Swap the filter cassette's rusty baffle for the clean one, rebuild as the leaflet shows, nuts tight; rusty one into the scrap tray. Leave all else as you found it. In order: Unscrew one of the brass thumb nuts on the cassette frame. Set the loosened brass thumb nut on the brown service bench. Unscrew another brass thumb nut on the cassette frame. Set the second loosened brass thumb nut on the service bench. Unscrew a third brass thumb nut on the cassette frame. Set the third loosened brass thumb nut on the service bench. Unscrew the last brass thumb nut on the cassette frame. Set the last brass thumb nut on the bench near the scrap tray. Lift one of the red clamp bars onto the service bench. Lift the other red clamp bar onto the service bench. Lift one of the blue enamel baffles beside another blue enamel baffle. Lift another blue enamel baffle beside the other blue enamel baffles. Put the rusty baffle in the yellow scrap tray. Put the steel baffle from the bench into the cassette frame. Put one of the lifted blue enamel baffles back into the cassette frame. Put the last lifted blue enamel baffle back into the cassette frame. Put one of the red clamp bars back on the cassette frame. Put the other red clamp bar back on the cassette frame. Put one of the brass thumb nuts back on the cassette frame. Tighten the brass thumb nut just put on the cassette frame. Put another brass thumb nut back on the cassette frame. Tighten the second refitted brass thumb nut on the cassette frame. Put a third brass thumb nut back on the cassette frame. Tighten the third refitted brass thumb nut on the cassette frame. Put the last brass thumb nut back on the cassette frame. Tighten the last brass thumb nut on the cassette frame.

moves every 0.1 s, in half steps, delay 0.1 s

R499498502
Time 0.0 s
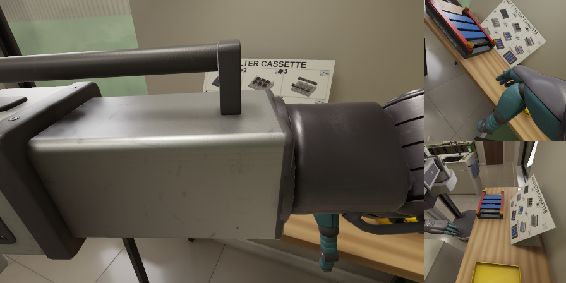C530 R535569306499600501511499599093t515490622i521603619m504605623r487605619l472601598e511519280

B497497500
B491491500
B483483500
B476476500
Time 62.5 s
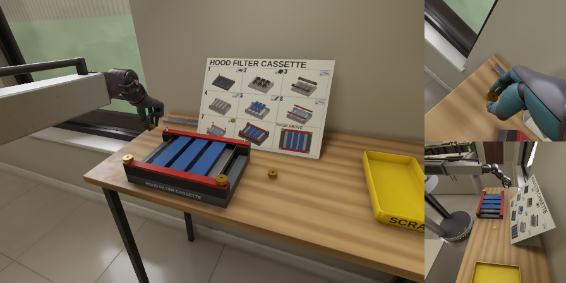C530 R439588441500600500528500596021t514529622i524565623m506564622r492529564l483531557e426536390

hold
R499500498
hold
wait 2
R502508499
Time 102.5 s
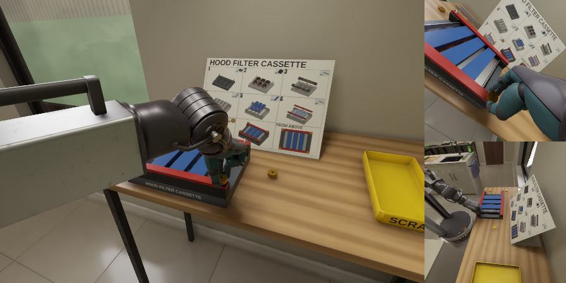C530 R501581351501600499525501597020t515529621i524565623m506564623r492529566l483531557e475529310

R502502501501384502500
R501502502499382502500
R501502502499382502500
R501502502499382502500
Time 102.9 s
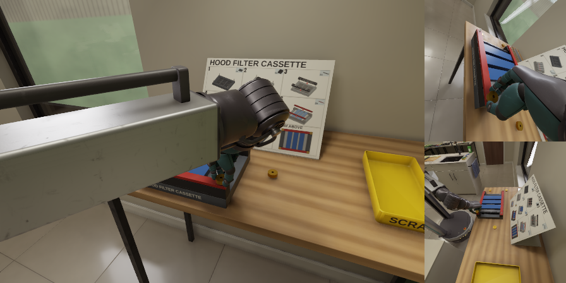C530 R501581351501600500440501580020t515529622i524564623m506564623r492528564l483531556e497529316

R501500502497406503500t500506498i499495499m500498499r500500499
R501500504497452503500t500501500i500499500m500499500r500500499
R501502502499506502500t500499500i500501500m500501500r499500500
R500502500500560500500r499500500
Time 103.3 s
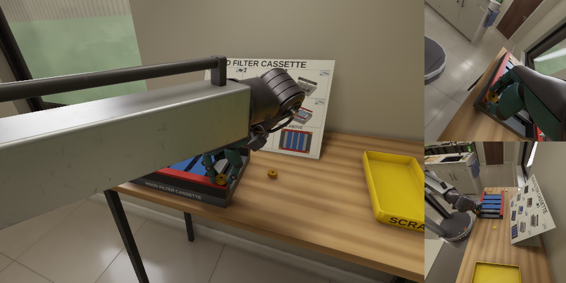C530 R501581351500600500407500538021t515529622i524565623m506564623r492528564l483531556e508529330

R500500500500592500500t500499500i500501500m500502500r500500499
R500498500500604500500t500499500i500501500r501500500
R500498500502606499500t500496500i500505500m500504500
R500500500502606499500i499506499m500505500r500500504l500500506
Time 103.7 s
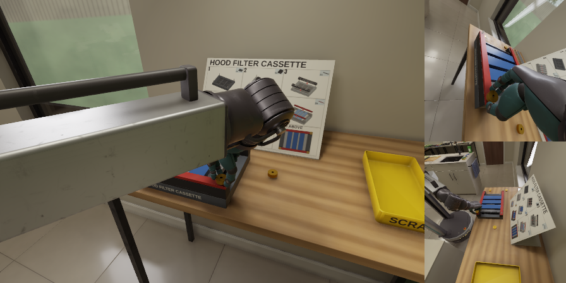C530 R502581351500600499454501589025t515527622i524567623m506567623r493528565l483531557e499529317

R500500500502606499500r499502509l500500505
R498498501501604498500i500502500l499501509
R496498501501604498500r499501505l500500505
R498498501501604498500i500499500r499501505l499502507
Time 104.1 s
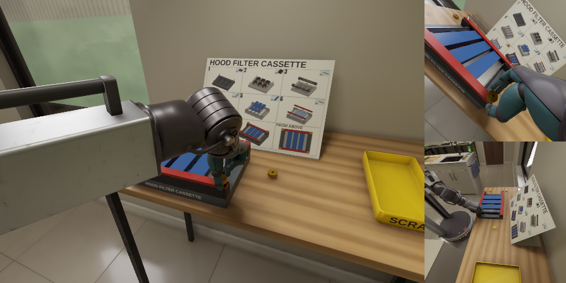C530 R502581351499600499532501595034t515524622i524573623m506572623r492530573l483531564e479529309

R497498503501604498500i500499500r500501503l500501506
R497498505501604498500r500501503
R499500504501604498500l500501502
R499500504499604498500l500501501
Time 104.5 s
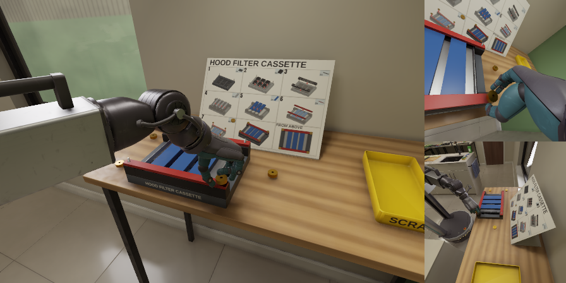C530 R501581351499600500590501544033t515523622i524572623m506572623r492531578l482532570e462529316

R499498504499606498500
R501498504498606499500
R501500502498606501500
R501500502498606501500
